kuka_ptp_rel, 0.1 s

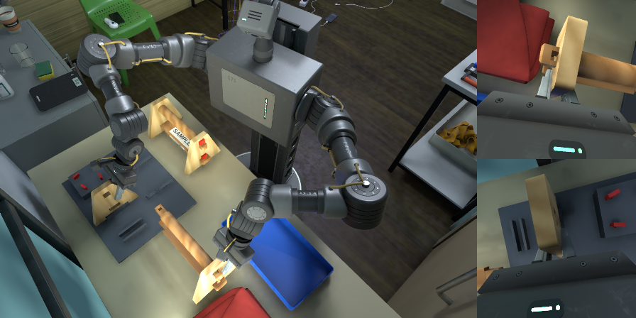R joints 116 19 -120 104 -66 -11 3, 623 -183 890, 49 -9 -87, -19 -98 0, 18. L joints 113 40 -109 109 -65 -10 -33, 611 255 911, 49 -9 -87, -19 -98 -1, 18. Torso joints 594. Base. Camera 810 467 1880, -45 -34 -83, -60 80 0

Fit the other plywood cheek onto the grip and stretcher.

R: PTP_REL {A1 0.47, A2 -0.02, A3 0.27, A4 0.00, A5 -0.34, A6 0.50, A7 0.00}
R: GRIP(0.0)
L: PTP_REL {A1 0.03, A2 0.08, A3 0.01, A4 0.11, A5 -0.01, A6 -0.02, A7 0.03}
L: GRIP(1.4)
